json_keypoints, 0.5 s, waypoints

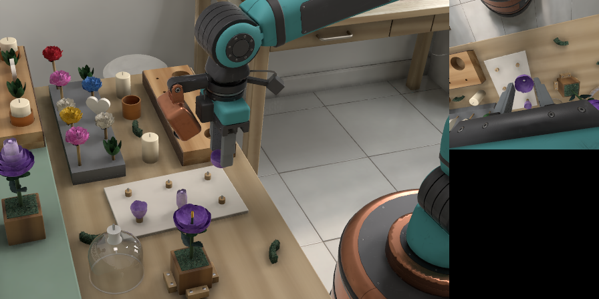R 647 206 145, 0 0 -100, -27 96 0, 40. Camera 765 1137 835, -11 -80 -59, -99 10 5
{"arm": {"points": [647.3, 206.6, 265.1, 655.4, 177.4, 145.2, 639.3, 234.8, 144.9]}}

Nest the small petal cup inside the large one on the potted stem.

{"arm": {"points": [685.2, 307.0, 315.8, 693.2, 279.0, 195.9, 677.7, 334.2, 195.7]}}
